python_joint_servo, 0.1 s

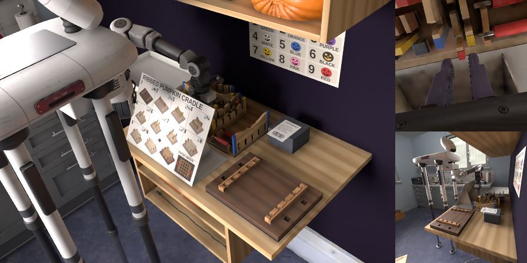R joints -51 108 90 138 78 77 -83, 543 -107 117, 0 0 -100, -6 -100 0, 20. Torso joints 676. Base. Camera -325 -1027 1034, 52 59 -62, 68 -72 -11
arm.servo_j([-0.881, 1.879, 1.573, 2.413, 1.368, 1.339, -1.447])
arm.gripper.move(0.020)
torso.move(0.676)
base.move(0.000, 0.000, 0.000)

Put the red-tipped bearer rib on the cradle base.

arm.servo_j([-0.861, 1.852, 1.655, 2.418, 1.447, 1.304, -1.468])
